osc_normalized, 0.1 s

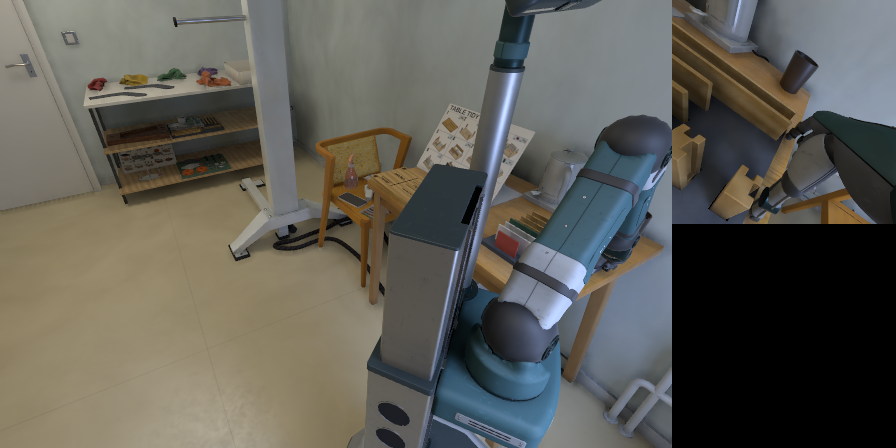R 270 527 767, -12 9 -99, 58 81 1, 69, tips 15 -11 124, 16 103 124, 6 44 74. Base. Camera -15 -508 1475, -39 74 -56, 89 46 -2

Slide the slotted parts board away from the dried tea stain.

[-0.020, 0.011, -0.001, 0.000, 0.001, 0.008, -0.44, 0.000, 0.000, 0.000, 0.000, 0.000, 0.000, 0.000, 0.000, 0.000, 0.000, 0.000, 0.000]
